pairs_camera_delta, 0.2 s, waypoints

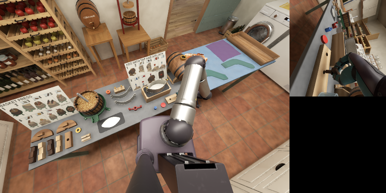R 332 -25 939, -17 -12 98, -98 -2 -17, 8, tips 15 33 125, 24 56 125, 7 57 125, -10 41 59, -22 41 53. Base. Camera 911, 0 -45 -89

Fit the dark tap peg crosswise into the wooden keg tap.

position x=+8 y=-27 z=-36 rotation rx=+0.0 ry=+2.3 rz=+4.5 grip=-8 thumb thumb_x=+0 thumb_y=+6 thumb_z=-1 index index_x=-1 index_y=-2 index_z=-1 middle middle_x=-1 middle_y=-3 middle_z=-1 ring ring_x=+0 ring_y=+0 ring_z=+0 little little_x=+0 little_y=+0 little_z=+0 | base forward=+0 left=+0 turn_left=+0.0
